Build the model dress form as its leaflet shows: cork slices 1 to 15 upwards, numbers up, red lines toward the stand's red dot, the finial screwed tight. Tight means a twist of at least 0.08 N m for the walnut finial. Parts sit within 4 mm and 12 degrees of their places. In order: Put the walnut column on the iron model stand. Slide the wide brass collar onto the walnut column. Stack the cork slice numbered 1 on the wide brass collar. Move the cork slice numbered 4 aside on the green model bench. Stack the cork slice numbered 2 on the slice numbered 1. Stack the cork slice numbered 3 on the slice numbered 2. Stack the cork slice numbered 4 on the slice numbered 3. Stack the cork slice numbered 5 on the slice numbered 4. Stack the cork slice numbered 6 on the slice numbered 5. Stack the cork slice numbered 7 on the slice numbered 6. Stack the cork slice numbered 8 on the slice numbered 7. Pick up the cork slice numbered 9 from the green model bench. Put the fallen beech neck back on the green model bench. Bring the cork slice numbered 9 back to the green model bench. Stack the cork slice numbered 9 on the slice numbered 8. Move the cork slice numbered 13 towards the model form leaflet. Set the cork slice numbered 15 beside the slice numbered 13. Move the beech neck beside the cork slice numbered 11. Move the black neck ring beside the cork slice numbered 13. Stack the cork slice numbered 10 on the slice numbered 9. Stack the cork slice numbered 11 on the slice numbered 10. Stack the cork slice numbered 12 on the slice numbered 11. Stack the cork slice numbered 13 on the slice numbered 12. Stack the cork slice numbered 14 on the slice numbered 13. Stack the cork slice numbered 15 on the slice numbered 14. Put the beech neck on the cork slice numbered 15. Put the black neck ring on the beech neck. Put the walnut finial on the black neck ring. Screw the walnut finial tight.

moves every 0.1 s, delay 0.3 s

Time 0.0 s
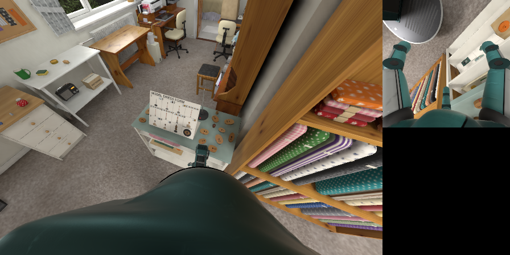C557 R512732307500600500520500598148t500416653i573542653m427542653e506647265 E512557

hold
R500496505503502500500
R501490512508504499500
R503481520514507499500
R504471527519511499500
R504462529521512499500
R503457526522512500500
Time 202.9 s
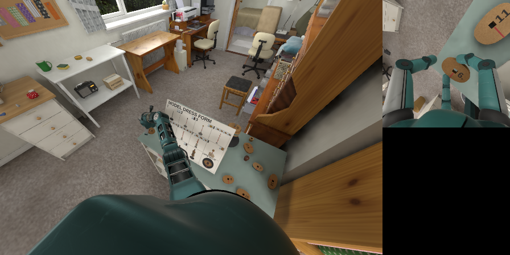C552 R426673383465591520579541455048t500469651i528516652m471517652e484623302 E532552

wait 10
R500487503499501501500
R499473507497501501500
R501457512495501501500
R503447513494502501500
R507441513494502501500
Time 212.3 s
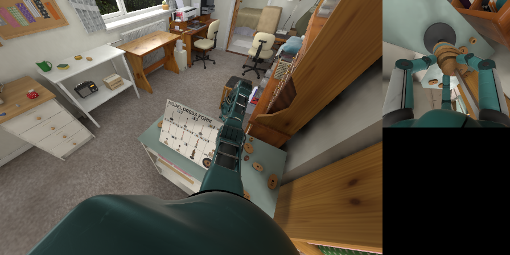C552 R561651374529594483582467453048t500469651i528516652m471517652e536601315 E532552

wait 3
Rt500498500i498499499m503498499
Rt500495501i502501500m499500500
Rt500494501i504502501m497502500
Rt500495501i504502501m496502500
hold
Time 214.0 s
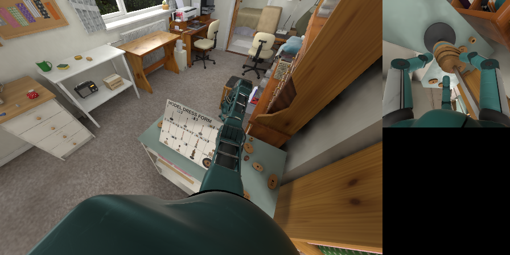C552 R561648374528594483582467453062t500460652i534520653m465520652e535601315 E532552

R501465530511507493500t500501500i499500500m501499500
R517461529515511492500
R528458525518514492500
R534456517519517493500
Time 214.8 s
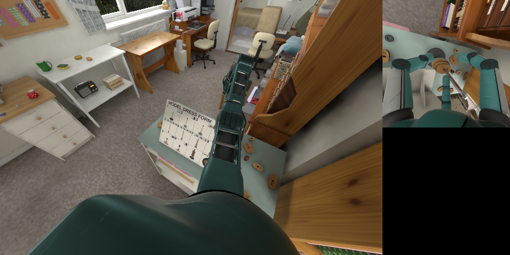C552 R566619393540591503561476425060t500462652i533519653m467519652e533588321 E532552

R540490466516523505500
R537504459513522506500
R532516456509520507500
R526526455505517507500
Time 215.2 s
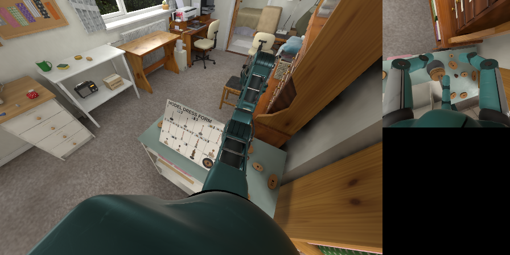C552 R583607387543589514532500405060t500462652i533519653m467519652e540595316 E532552

R521531456503514506500
R517536457500512506500
R514539458498511506500
R512541460497509506500
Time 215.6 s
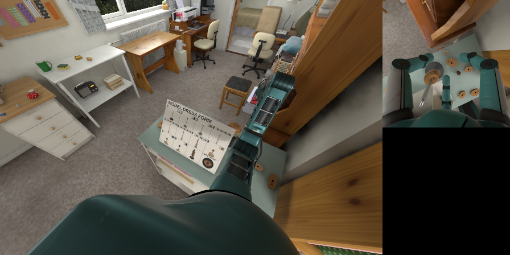C552 R595615368537592515503515401060t500462652i533519653m467519652e547609305 E532552

R510542461496508506500
R507543462495507506500
R505544463495506505500
R503546464494505505500
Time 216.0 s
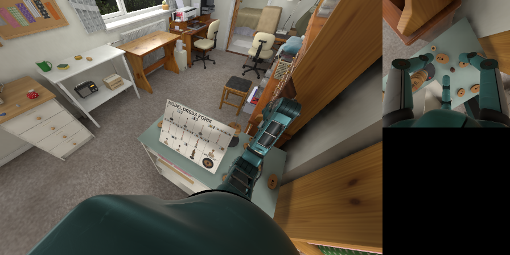C552 R601632350531595508487512402060t500462652i533519653m467519652e549621292 E532552

R502547464493504505500
R500547465492503505500
R498546468493502505500
R498539474494501504500
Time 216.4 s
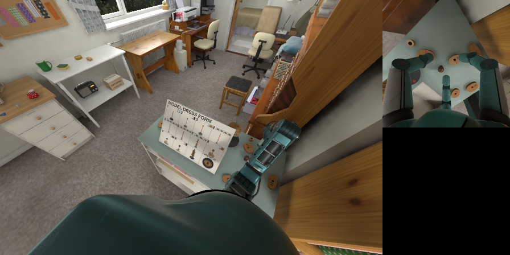C552 R603651334523597498478503402060t500462652i533519653m467519652e546631281 E532552

R498530481495500503500
R498519488497500502500
R499512494498500501500
R500506497
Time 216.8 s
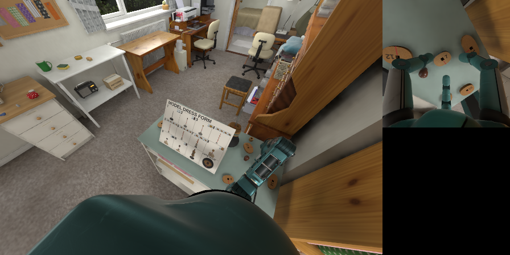C552 R602669321516598488476492403060t500462652i533519653m467519652e542637272 E532552

R500502499
hold
hold
hold
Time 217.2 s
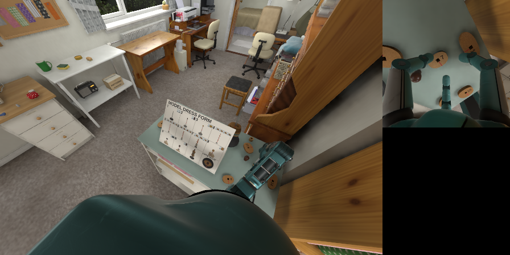C552 R602674318515598485476489403060t500462652i533519653m467519652e541639270 E532552

R501508500
R502517499500499500500
R503521498
R503519498
R501515499
R500511499
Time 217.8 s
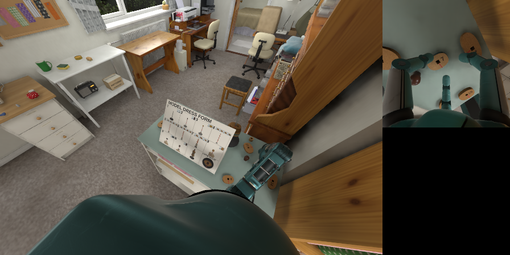C552 R602677318515598485477489403060t500462652i533519653m467519652e540639270 E532552

R500507500
R501504500
R501502500
hold
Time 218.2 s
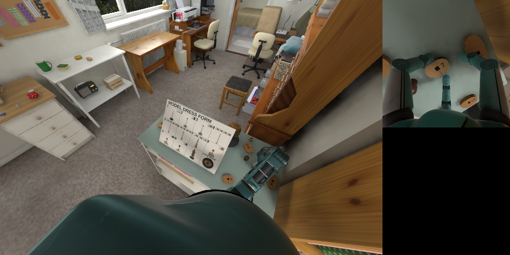C552 R603684317515598485477489403060t500462652i533519653m467519652e540640269 E532552

hold
Rt500502500i497498500m502499500
Rt500508500i492496500m507496500
Rt500511500i491495500m510494500
Rt500502500i497498499m503498500
R499500500t500503499i495497498m505497499
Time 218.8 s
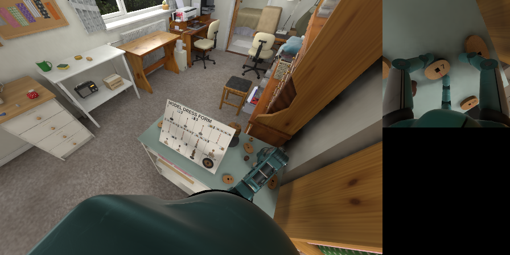C552 R603685317515598486477490403059t500462652i532519653m467519652e540640269 E532552

R499497500m505497498
R500492500t500506499i495497499m506497499
R501486500m505497498
R500483500
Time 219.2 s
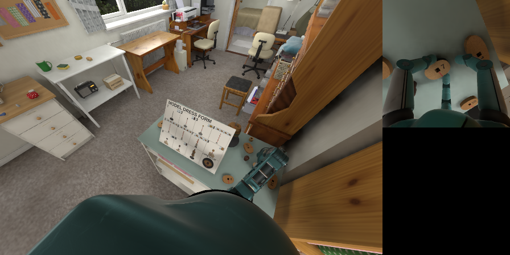C552 R603685317515598486477489403045t500468652i525514652m472516652e540640269 E532552

R500482500
R500483500
R500487500
R500492500
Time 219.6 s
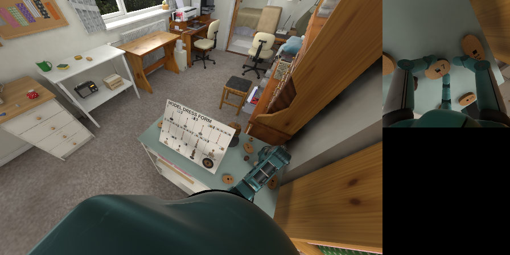C552 R603680317515598486477490403041t500469653i520512651m472516652e540640269 E532552

R500496500
R500498500
hold
hold
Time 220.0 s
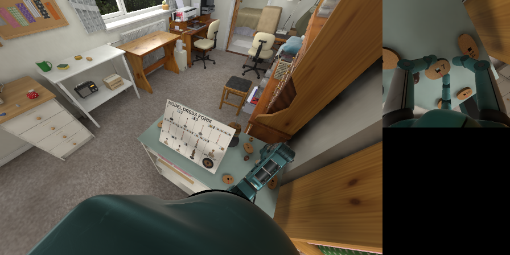C552 R603674317515598486477489403040t500469653i520512651m472516652e541639270 E532552

R497490508498499500500
R493479516497498499500
R489466524496498498500
R485457528495499498500
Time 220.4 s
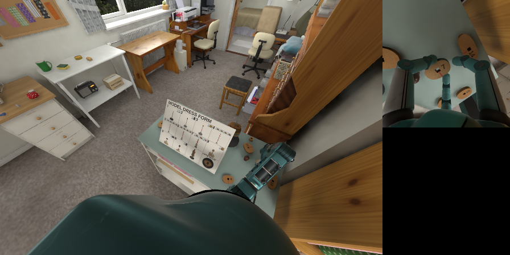C552 R603674317515598486477489403040t500469653i520512651m472516652e542639270 E532552

R484450530496501498500
R484449528499502498500
R485447526502504498500
R487447524505505498500
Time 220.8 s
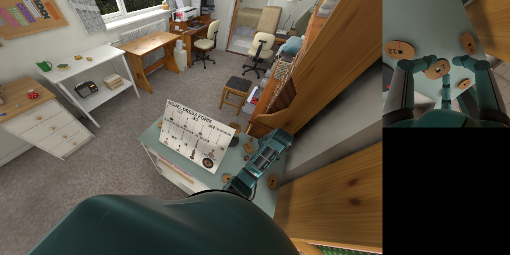C552 R599660326518596481479484403040t500470653i520512651m472516652e543633279 E532552

R489447522508505498500
R490446522511505498500
R489446523512503499500
R488448524512501500500
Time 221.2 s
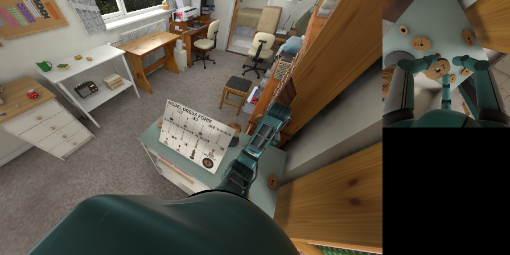C552 R592638338520596482474487404040t500469653i520512651m472516652e545624292 E532552

R482454528510497501500
R474461532507492501500
R464475535500487502500
R457488533493484502500
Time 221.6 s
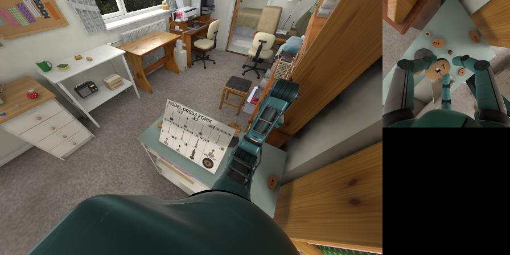C552 R588615348521598497469504405040t500469653i520512651m472516652e548613301 E532552

R460498526491485501500
R468503519491487500500
R482504511493491500500
R492503505496495501500
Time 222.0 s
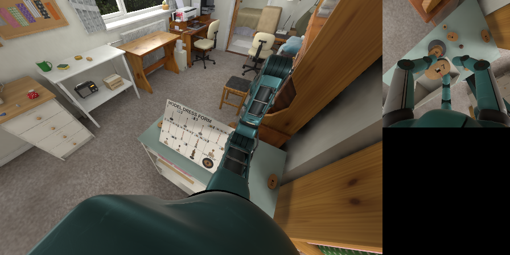C552 R573604362519598501485504401040t500469653i520512651m472516652e543602311 E532552

R499502502499498501500
R501501501500499500500
hold
hold
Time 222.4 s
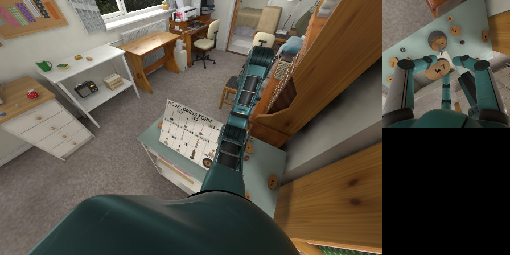C552 R564605367519598494499494400040t500469653i520512651m472516652e537599315 E532552

hold
R506501500
R512501500
R515502501
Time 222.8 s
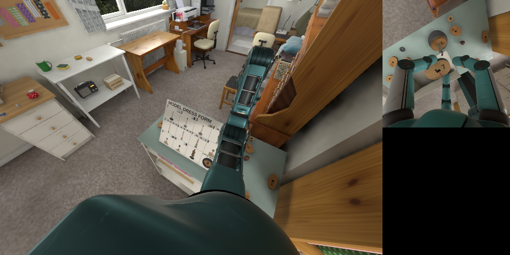C552 R564605368519598494500494400040t500469653i520512651m472516652e537599316 E532552

R513503501
R510503501
R507502501
R504501501
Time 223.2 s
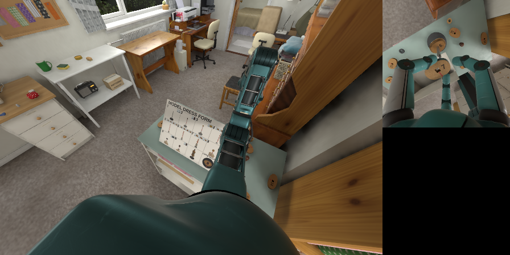C552 R568606368519598494500493400040t500469653i520512651m472516652e539598315 E532552

hold
R501502500
R500505500
R500508499
